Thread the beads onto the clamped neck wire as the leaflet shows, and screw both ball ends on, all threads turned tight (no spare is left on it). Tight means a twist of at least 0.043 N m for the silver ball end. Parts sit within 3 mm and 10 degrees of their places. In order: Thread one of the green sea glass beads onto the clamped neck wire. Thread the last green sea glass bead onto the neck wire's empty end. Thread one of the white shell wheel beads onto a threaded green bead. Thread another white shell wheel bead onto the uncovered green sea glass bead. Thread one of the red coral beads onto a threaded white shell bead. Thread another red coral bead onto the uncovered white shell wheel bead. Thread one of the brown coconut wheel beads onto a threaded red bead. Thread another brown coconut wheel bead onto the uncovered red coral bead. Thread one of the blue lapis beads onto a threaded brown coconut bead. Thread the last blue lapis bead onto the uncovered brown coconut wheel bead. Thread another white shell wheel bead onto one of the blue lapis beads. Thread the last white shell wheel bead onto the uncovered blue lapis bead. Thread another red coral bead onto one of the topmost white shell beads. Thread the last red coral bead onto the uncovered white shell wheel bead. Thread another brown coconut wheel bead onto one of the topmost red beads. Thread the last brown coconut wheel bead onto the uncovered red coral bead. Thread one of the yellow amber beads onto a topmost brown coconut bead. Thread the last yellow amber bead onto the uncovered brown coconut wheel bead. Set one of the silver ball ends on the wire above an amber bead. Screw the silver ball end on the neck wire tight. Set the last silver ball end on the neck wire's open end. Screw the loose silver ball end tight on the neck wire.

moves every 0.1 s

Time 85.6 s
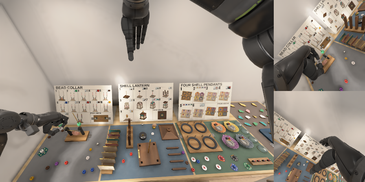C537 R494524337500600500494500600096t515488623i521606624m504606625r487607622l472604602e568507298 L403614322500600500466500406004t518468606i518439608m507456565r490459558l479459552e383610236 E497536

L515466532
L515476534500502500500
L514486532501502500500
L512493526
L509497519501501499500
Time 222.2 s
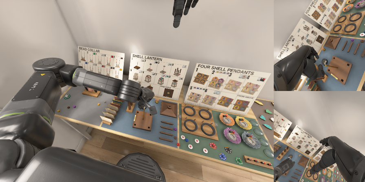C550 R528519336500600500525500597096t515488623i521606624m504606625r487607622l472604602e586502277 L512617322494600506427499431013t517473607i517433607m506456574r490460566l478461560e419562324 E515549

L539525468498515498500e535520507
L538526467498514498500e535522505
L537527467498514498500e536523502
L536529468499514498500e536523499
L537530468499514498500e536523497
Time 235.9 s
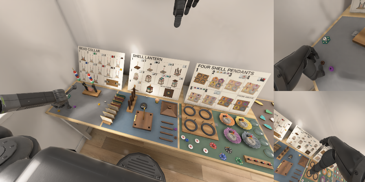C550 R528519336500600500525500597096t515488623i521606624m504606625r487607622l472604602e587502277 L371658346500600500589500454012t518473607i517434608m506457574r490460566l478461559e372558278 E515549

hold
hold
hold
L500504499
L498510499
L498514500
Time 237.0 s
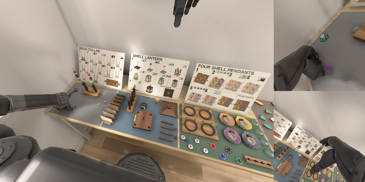C550 R528519336500600500525500597096t515488623i521606624m504606625r487607622l472604602e587502277 L370665346500600500589500454012t518473607i517434607m506457574r490460566l478461559e374561282 E515549

hold
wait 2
Lt500495500i501505501
hold
hold
Li500505500
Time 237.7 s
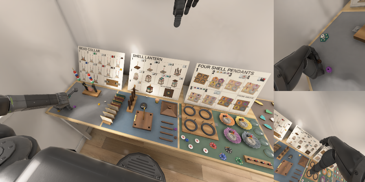C550 R528519336500600500525500597096t515488623i521606624m504606625r487607622l472604602e586502277 L370665347500600500589500454006t518468607i518437608m506457574r490460566l478461559e374561282 E515549

Lt500498500i500505500
Li500502500
Lt500501499i500501499
Lt500499498i500503498m500500497r500500497l501499498
L502500499
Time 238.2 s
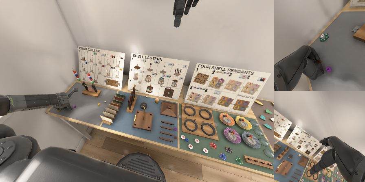C550 R528519336500600500525500597096t515488623i521606624m504606625r487607622l472604602e586502277 L370665346500600500589500454005t518469606i518439607m507457573r490460565l478461559e374561282 E515549

L501497499t500497499m500500497r500500497l501499497
L501495499i500503500m500500497r500500497
L501493500m500500497r500500497l500500498
L502490501500501500500t501497499i501504499m500500497r500500497l500500498
L502485503500503500500m500500497r500500497l500500498
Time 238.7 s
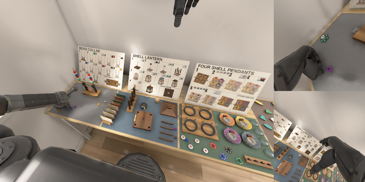C550 R528519336500600500525500597096t515488623i521606624m504606625r487607622l472604602e587502276 L371662347500600500588500453003t518467606i518441607m507457568r490460560l479460555e373560281 E515549

L504478507500506500500m500500497r500499498l500499498
L507468511500509500500t500496499l500499498
L510460515500512500500
L511453518500513500500m500499499r499499499
L511450518500513500500
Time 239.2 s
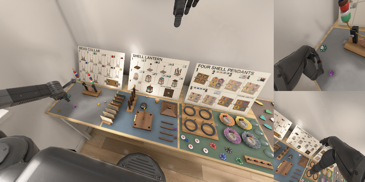C550 R528519336500600500525500597096t515488623i521606624m504606625r487607622l472604602e587502277 L375644354500600500578500438004t517467607i519441608m507456565r490459558l478459553e370555275 E515549

L511450517500512500500
L512449517500511500500
L512449517500511500500
L512451519500511500500
L512452522500512500500
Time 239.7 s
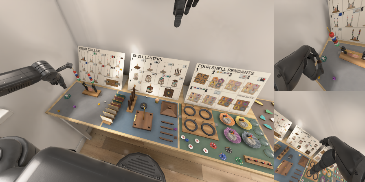C550 R528519336500600500525500597096t515488623i521606624m504606625r487607622l472604602e587502277 L380618363500600500564500423004t517467607i519441608m507456565r490458558l478459553e369553271 E515549

L513457524500515500500
L514464525500517500500
L514472527501518500500
L513479527501518500500
L511485525500517500500
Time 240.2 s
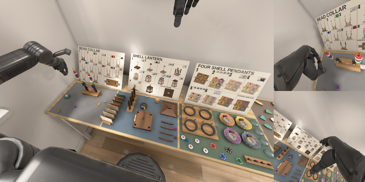C550 R528519336500600500525500597096t515488623i521606624m504606625r487607622l472604602e587502276 L386603377500600500538500408004t517467607i519441608m507456565r490458558l478459553e371552278 E515549

L510488523500516500500
L509491519501513500500e506498515
L507494516501511500500e505497512
L505496511501508500500
L504498506500505500500
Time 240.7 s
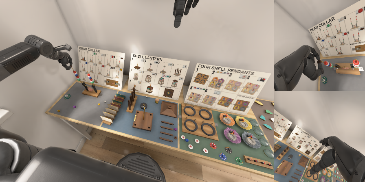C550 R528519336500600500525500597096t515488623i521606624m504606625r487607622l472604602e587502276 L390601386500600500519500402004t517467607i519441608m507456565r490458558l478459553e375552285 E515549

L503499503
hold
hold
hold
L501501499
L501504499
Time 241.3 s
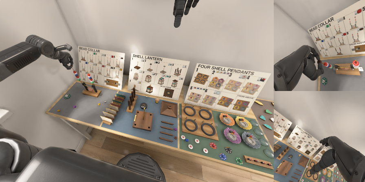C550 R528519336500600500525500597096t515488623i521606624m504606625r487607622l472604602e587502276 L390601386500600500518500402004t517467607i519441608m507456565r490458558l478459553e375552286 E515549

L501506499
L501507499
L501510499
L501511498
L501507499
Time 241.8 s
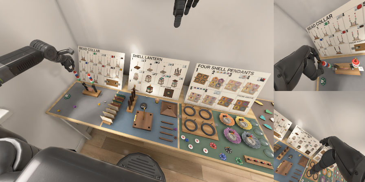C550 R528519336500600500525500597096t515488623i521606624m504606625r487607622l472604602e587502277 L390606386500600500518500402004t517467607i519441607m507456565r490458558l478459553e375553286 E515549

L501502499t502496498r500499499
hold
hold
L501502499t500498499i500502500
L501506499t499500500i500501500r500501500
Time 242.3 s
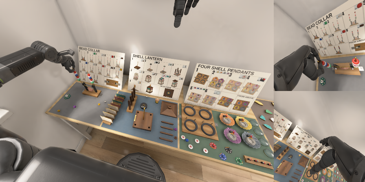C550 R528519336500600500525500597096t515488623i521606624m504606625r487607622l472604602e587502276 L390608386500600500518500402004t519467607i519441608m507456565r490458557l478459552e375553286 E515549

L501507499t499501500i500499500
L501504499t499502500i500498499
Lt500503500i500497500
L501497499t500503500i500497500
L501490499t500504500i499495500m500501504r500500502l500501502
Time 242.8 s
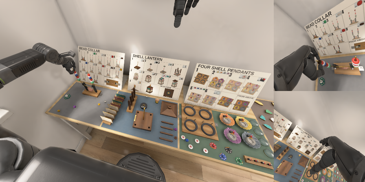C550 R528519336500600500525500597096t515488623i521606624m504606625r487607622l472604602e587502276 L390609386500600500518500402009t518471607i519438608m507456565r490459557l478459552e375554286 E515549

L502483499m500500506r500502503l501502503
L506479496500501500500i499497500m500500506r500501506l501502503
L512479493500502500500m500500505l501502503
L525481487500504500500m500500504r500500504
L538484482500505499500l500500502
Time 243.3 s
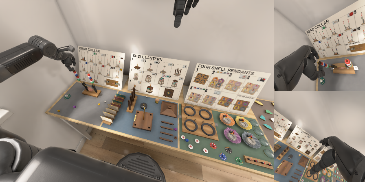C550 R528519336500600500525500597096t515488623i521606624m504606625r487607622l472604602e587502276 L397600383500600500514500401013t518473607i517434607m507456573r490460564l479462557e375552285 E515549

L548487479500505498500r500500502
L553490478500506498500r500500502l500500501
L555494478500506498500l500500501
L554496479500506498500l500500501e503497507
L555498481500505497500e505497511
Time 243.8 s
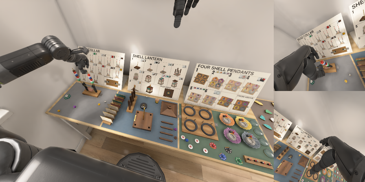C550 R528520336500600500525500597096t515488623i521606624m504606625r487607622l472604602e587502277 L424597373504600500504500400013t518473607i517434607m507456574r490460566l478462559e375552285 E515549

L555499481500505497500l501499501e508498514
L555503480500505498500e510501517
L555503480500504498500e513501520
L555505481499504498500e515501523
L555505481499504497500e518500525
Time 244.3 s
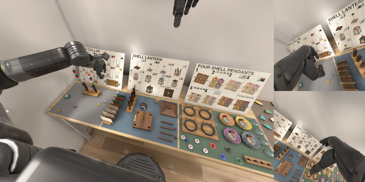C550 R528519336500600500525500597096t515488623i521606624m504606625r487607622l472604602e586502277 L452599364508600500497500400013t518473607i517434607m507456574r490460566l479461560e380552295 E515549

L554508481500504498500
L554509480500503498500
L554510479500503497500
L553511479
L553513478500502498500
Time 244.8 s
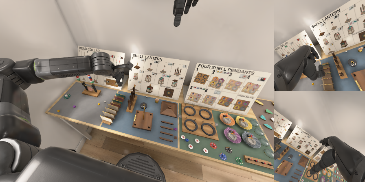C550 R528519336500600500525500597096t515488623i521606624m504606625r487607622l472604602e586502276 L480604354512599499492500400013t518473607i517434607m507456574r490460566l479461560e393554309 E515549

L552515478500502498500e536510527
L550516477500501497500e540509525
L549517476
L549519474500500498500
L548519474500500497500
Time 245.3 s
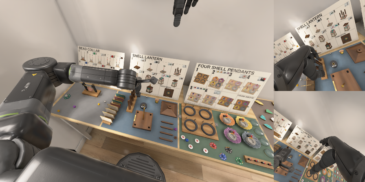C550 R528519336500600500525500597096t515488623i521606624m504606625r487607622l472604602e586502276 L505614342516599499491500400013t518473607i517434607m507456574r490460566l479461560e414560322 E515549

L547521473500500497500e548520513
L545522472500500498500e548519510
L544523470500499498500e550521506
L542525469499498498500e549524502
L541526468500498497500e548525498
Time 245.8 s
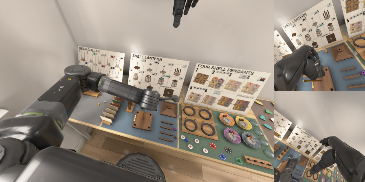C550 R528519336500600500525500597096t515488623i521606624m504606625r487607622l472604602e585502276 L528626328520598498493500400013t518473607i517434607m507456574r490460566l479461560e439571326 E515549

L539527467500498498500
L537526466500497498500
L535528464500497498500
L533529463500497498500e542527481
L531530462500496498500e541525478
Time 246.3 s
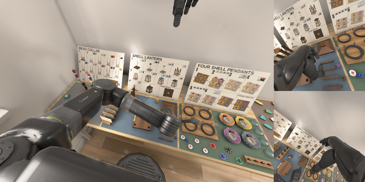C550 R528519336500600500525500597096t515488623i521606624m504606625r487607622l472604602e585502277 L547641310523597499498500400013t518473607i517434607m507456574r490460566l479461560e463586320 E515549

L527529463500496498500e534531473
L523527465501496498500e524541466
L518524469500497498500e515544462
L513519475500497498500e508537466
L507515482e505526474
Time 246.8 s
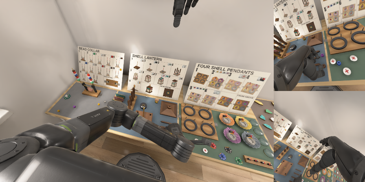C550 R528519336500600500525500597096t515488623i521606624m504606625r487607622l472604602e585502277 L557654295525597501504500400013t518473607i517434607m507456574r490460566l479461560e474604304 E515549

L504510489e502516482
L501507496500499500500e498511489
L499507500e496509493
L498504501
hold
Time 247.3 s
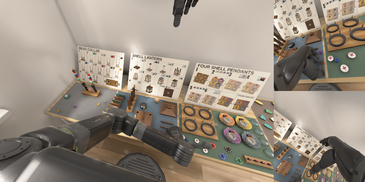C550 R528519336500600500525500597096t515488623i521606624m504606625r487607622l472604602e585502277 L558658293525597501505500400013t518473607i517434607m507456574r490460566l479461560e474610298 E515549

hold
L499499500
hold
L498500501
L497500501
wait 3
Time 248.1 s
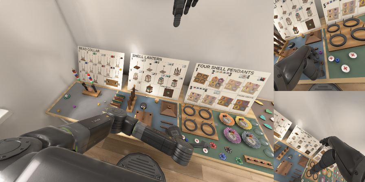C550 R528519336500600500525500597096t515488623i521606624m504606625r487607622l472604602e585502277 L557658294525597501505500400013t518473607i517434607m507456574r490460566l479461560e473610298 E515549

L499504501
L499510503e495507493
L499514503e493513487
L500515501e493515485
L500511499e495512487
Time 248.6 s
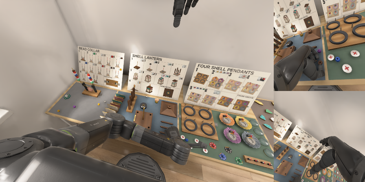C550 R528519336500600500525500597096t515488623i521606624m504606625r487607622l472604602e585502277 L557664295525597501505499400013t518473607i517434607m507456574r490460566l479461560e471614294 E515549

L499505499501500499500e496508491
L499501499e496506493
L499501500i500499500e497506493
Lt500499500
Lt499499500
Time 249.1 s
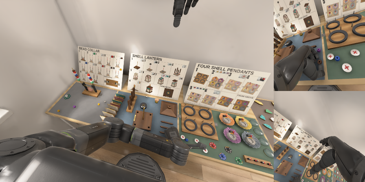C550 R528519336500600500525500597096t515488623i521606624m504606625r487607622l472604602e585502277 L557665295526597501505500400013t518473606i518434607m507456574r490460566l479461560e470617291 E515549

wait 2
Lt500495500i500504501
hold
Li500505500
Li501505500
Li501505500
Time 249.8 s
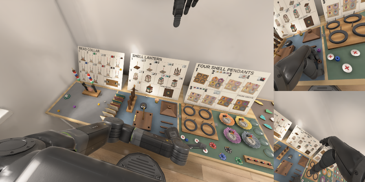C550 R528519336500600500525500597096t515488623i521606624m504606625r487607622l472604602e585502277 L557665295526597501505500400006t518469606i518438608m507456574r490460566l479461560e470617290 E515549

Lt500498500i501505500
Lt500501500i500501500
Lt500499498i500502498m500500499r500500498l500500499
Lt500498498i500503498m500500497r500500497l500500497
Lt500496499i500504499
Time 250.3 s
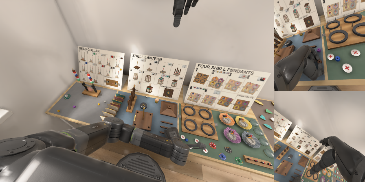C550 R528519336500600500525500597096t515488623i521606624m504606625r487607622l472604602e585502277 L557665295526597502505500400004t518468605i518441607m507456572r490460564l479461558e470617290 E515549

L499499499m500500497r500500497
L499497499m500500497r500500497l501500498
L499496499i501504498m500500497l501499498
L500494500t500498499i501503498m500500497r500500497l500499498
L499490502t500499499i501502498m500500497r500499498l500499498
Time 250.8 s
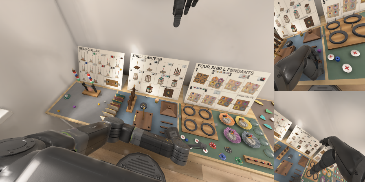C550 R528519336500600500525500597096t515488623i521606624m504606625r487607622l472604602e585502277 L557664295526597501505500400004t518467606i518441608m507456568r490460560l479460555e470617291 E515549

L497485505500501500500m500500499
L493478512r500498500
L488470519500501500500i500502499l500500501
L482462525500501500500e484487524
L478459527e480484526
